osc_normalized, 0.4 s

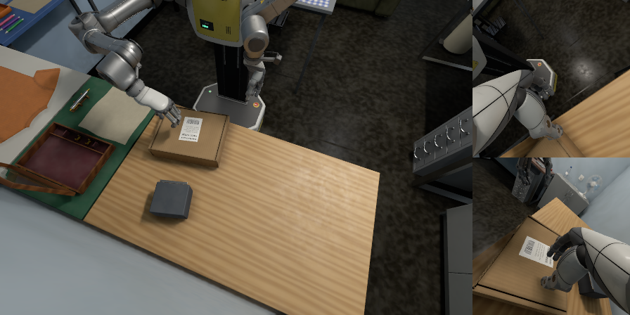R 624 1 135, 2 3 -100, -1 100 3, 44, tips 14 20 134, 25 81 135, 6 81 135, -11 82 131. L 435 271 164, 53 -3 -85, 85 -5 53, 68, tips 12 -9 134, 25 -93 136, 7 -93 135, -12 -94 131. Base. Camera 996 400 812, -40 -13 -90, -34 94 1

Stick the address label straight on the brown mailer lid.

[-0.114, -0.264, 0.111, 0.056, -0.004, -0.161, 0.01, -0.003, -0.015, 0.000, 0.001, 0.020, -0.002, 0.000, 0.021, -0.002, 0.000, 0.016, 0.000, 0.000, -0.002, 0.001, 0.000, 0.000, 0.000, -0.32, 0.000, 0.000, 0.000, 0.000, 0.000, 0.000, 0.000, 0.000, 0.000, 0.000, 0.000, 0.000, 0.000, 0.000, 0.000]
